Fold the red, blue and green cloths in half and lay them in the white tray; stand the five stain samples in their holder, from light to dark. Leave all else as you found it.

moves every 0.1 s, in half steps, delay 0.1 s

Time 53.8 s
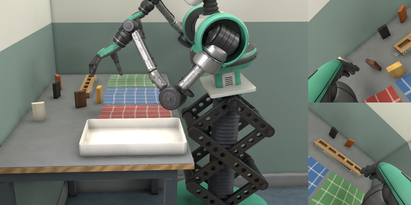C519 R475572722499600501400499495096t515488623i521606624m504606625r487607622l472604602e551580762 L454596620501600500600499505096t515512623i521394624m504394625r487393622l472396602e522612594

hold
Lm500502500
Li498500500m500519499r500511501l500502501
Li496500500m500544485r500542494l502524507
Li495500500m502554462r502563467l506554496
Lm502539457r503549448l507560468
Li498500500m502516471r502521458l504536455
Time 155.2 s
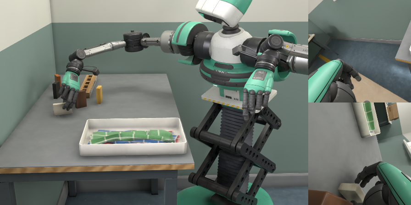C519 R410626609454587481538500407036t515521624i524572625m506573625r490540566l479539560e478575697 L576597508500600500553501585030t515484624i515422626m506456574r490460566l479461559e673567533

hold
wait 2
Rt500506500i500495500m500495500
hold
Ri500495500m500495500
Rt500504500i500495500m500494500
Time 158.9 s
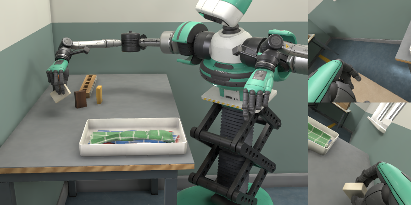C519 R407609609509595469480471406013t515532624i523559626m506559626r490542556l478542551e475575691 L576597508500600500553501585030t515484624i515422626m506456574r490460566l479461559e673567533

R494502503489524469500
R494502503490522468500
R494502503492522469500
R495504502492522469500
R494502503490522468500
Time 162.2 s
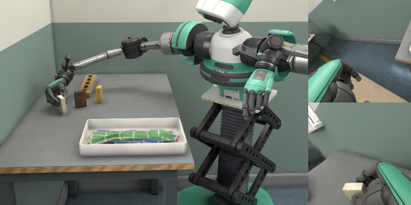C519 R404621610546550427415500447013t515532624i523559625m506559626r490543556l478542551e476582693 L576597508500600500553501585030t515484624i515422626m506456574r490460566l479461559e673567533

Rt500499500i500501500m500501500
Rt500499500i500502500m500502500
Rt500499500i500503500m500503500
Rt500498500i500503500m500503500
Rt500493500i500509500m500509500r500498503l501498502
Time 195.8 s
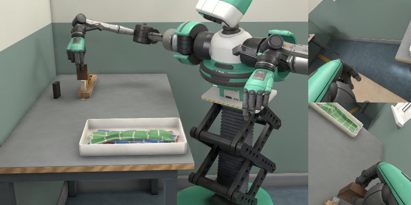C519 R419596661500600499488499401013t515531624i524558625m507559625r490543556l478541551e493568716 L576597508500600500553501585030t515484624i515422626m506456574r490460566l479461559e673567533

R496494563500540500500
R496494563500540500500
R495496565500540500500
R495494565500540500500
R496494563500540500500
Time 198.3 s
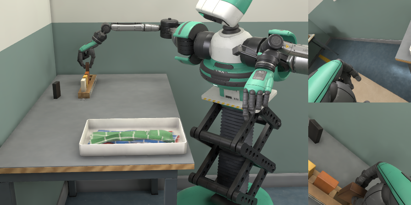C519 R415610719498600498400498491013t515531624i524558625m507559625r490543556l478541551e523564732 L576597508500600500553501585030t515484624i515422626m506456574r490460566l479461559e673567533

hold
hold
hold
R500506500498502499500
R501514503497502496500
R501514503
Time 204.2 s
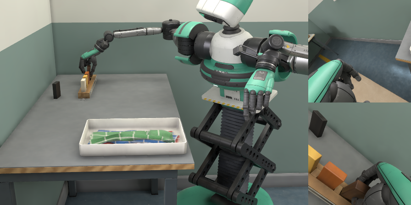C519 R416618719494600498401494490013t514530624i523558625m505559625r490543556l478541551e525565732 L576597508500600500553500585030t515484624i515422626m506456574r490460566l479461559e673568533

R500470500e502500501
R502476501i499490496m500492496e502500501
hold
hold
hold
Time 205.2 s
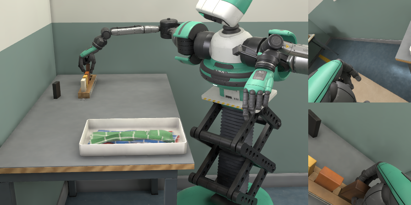C519 R415617719503600498400503500013t514530624i524558625m506559625r490543556l478541551e522563731 L576597508500600500553501585030t515484624i515422626m506456574r490460566l479461559e673567533

hold
hold
hold
R501502498500502500500
R502504496500504500500
R503510499
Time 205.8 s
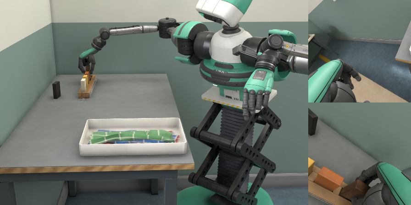C519 R416618719504600498400504503013t514530624i524558625m506559625r490543556l478541551e521563731 L576597508500600500553501585030t515484624i515422626m506456574r490460566l479461559e673567533

R502514501
R500518500
R500520500
R500518500
R500514500
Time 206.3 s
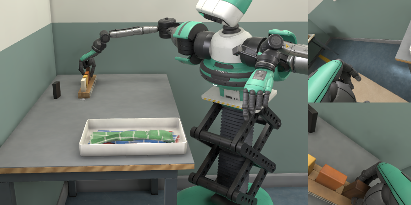C519 R416622719504600498400504504013t514530624i524558625m506559625r490543556l478541551e521563731 L576597508500600500553501585030t515484624i515422626m506456574r490460566l479461559e673567533

R501508498
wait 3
R500500500t501510497i499495498m500496498
Rt500501500i500500501m500500501
Rt500499500i500501500m500501500
R500500500t500499500i500501500m500501500
Rt500498499i500502499m500502499
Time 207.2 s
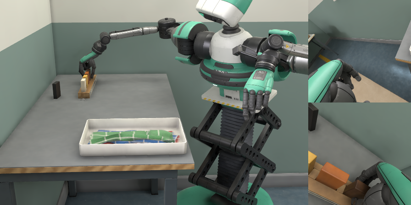C519 R416623719504600498400504504016t514528624i524559626m506560626r490543556l478541551e521563731 L576597508500600500553501585030t515484624i515422626m506456574r490460566l479461559e673567533

R500498500t500498500i500503500m500503500
R500494500t501492500i500511500m500510500r500498503l500500502
R500486500t501489500i500514500m500513500r500497504l500499503
R500472500t501493500r500498506l501498506
R500454500
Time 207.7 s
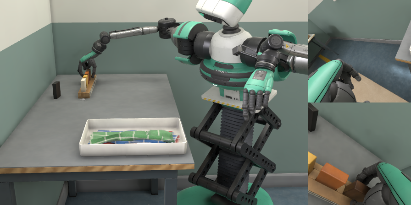C519 R416622719504600498400504503038t515519624i524572625m506572625r490541559l478541554e521563731 L576597508500600500553501585030t515484624i515422626m506456574r490460566l479461559e673567533

R497434496m500502500l500500503
R493422487r500500502l500500502
R478440455500502500500r500500502l500500502
R462468422502504501500r500500502e455496483
R451490403501504503500r500500502e438502477
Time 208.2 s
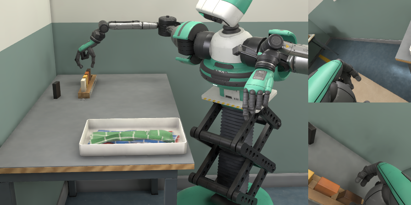C519 R413607713504600498400504504042t515518624i524575625m506575625r490540564l478539559e516560729 L576597508500600499553501585030t515484624i515422626m506456574r490460566l479461559e673567533

R449498399503506504500e432508471
R449500399503506504500e430506466
R451500398501506503500
R451502400501506503500
R452504401503506504500
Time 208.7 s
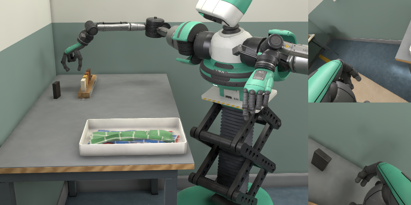C519 R400606687502600499400502509042t515518624i524575625m506575625r490540566l478539559e498562720 L576597508500600499553501585030t515484624i515422626m506456574r490460566l479461559e673567533

R454510406503504504500
R458514415501504503500
R467516433
R477514452
R488508476
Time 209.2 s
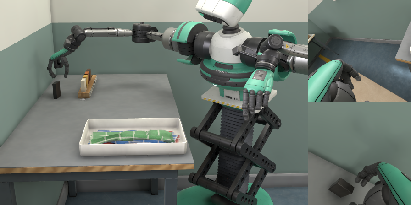C519 R390609666501600500401501513042t515518624i524575625m506575625r490540566l478539559e485568708 L576597508500600500553500585030t515484624i515422626m506456574r490460566l479461559e673567533

hold
hold
hold
hold
R494510499499502502500t500502500i499497500m500497500
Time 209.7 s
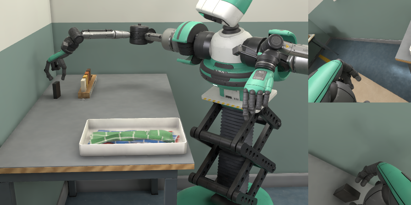C519 R389610664500600500401500513042t515518624i524575625m506575625r490540566l478539559e484568707 L576597508500600500553501585030t515484624i515422626m506456574r490460566l479461559e673567533

R488520496499504502500t500505500i499495500m500495500
R488532496500504500500i500495500m500495500
R495536497t500504500i500495500m500495500
R500536500t500503500i500495500m500495500
R502530501t500503500i500495500m500495500
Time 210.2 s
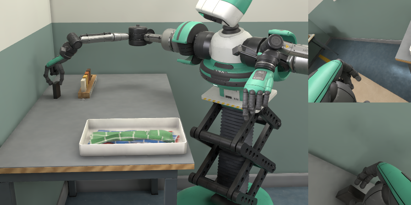C519 R387618664500600500401500515029t515524624i524567625m506568625r490540566l478539559e483569705 L576597508500600500553500585030t515484624i515422626m506456574r490460566l479461559e673567533

R501518503t500503500i500495500m500495500
Rt499504500i500495500m500495500
R500500500t499504500i500495500m500495500
Rt500504500i500495500m500495500
Rt500504500i500495500m500495500
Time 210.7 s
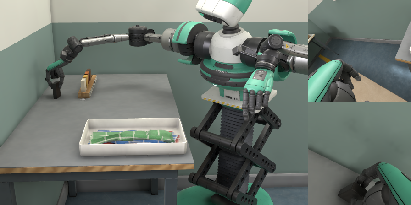C519 R387620664500600500401500515016t515528624i524560626m506560626r490540566l478539559e483570706 L576597508500600500553501585030t515484624i515422626m506456574r490460566l479461559e673567533

Rt500499500i500499500m500497500
Rt501508498i499497498m500497498r500500499
Rt502516495i499494497m500495496r500500497l501500498
Rt502522493i498491497m500492496
Rt502520494r500500497l501500497
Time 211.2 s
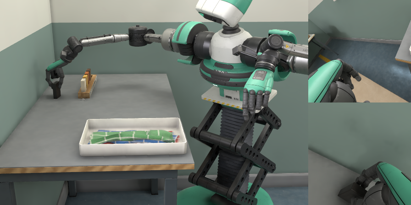C519 R387620664500600500401500515013t515530624i524558625m506559625r490540563l479539558e483570706 L576597508500600500553500585030t515484624i515422626m506456574r490460566l479461559e673567533

R502496501i498490496r500500497
R502480505t502518494m499491496l500500498
R505460516500498500500r500500497l500500498
R513448545500496500500
R522450575500494500500r500501497l500501498
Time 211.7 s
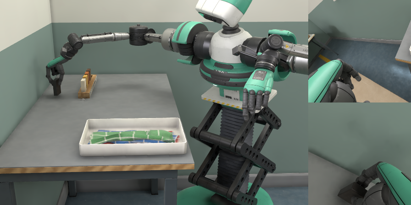C519 R388614667500600500401500514013t515531624i523558625m506559625r490540559l479540554e485568708 L576597508500600500553500585030t515484624i515422626m506456574r490460566l479461559e673567533

R525466599500490500500e550476551
R526484610498486499500r500501498l500501498e555482551
R524494614498486499500
R523494616498488499500
R525496617500488500500t501518494i499490497r499501499l500501499
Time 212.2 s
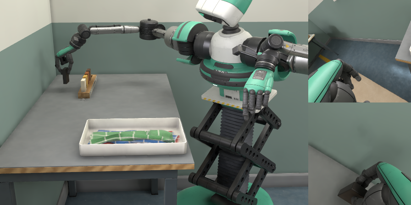C519 R394609695500600499400500503013t515531624i523558625m506559625r490541557l478541552e499563720 L576597508500600500553501585030t515484624i515422626m506456574r490460566l479461559e673567533

R523494616500488500500
R524494614500486500500
R524494614500486500500
R528494611500486500500
R535494602500488500500e524516515
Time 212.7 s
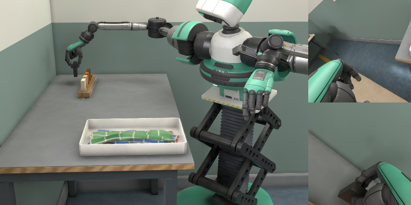C519 R401608724499600499400499492013t515531624i524558625m506559625r490542556l478542551e508562726 L576597508500600500553500585030t515484624i515422626m506456574r490460566l479461559e673567533

R550496573500490500500e542514519
R565498545
R562504519
R546512506500498500500
R522514500
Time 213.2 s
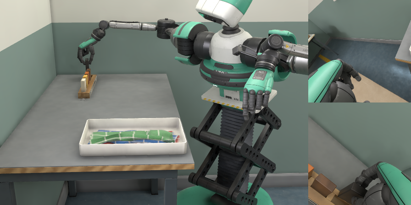C519 R414609735499600499401499487012t515531624i524558625m506559625r490542556l478542551e521564731 L576597508500600500553501585030t515484624i515422626m506456574r490460566l479461559e673568533

R507510499
R500504500
hold
hold
hold
R503506499499514502500
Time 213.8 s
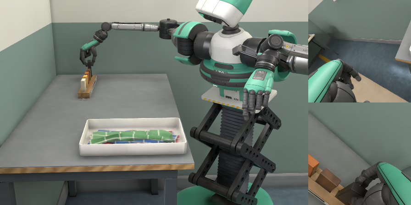C519 R415610735499600499401499487013t515531624i524558625m506559625r490542556l478542551e522565731 L576597508500600500553501585030t515484624i515422626m506456574r490460566l479461559e673568533

R504512500496526503500
R506514501499522502500
R503510499500510500500
R500512500
R500516500t503518494r500501500
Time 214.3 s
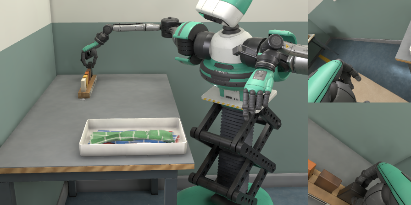C519 R416613735498600498400498500013t515531624i524558625m506559625r490542556l478542551e524563732 L576597508500600500553501585030t515484624i515422626m506456574r490460566l479461559e673568533

R502518501
R500518500
R500516500
R500514500
hold
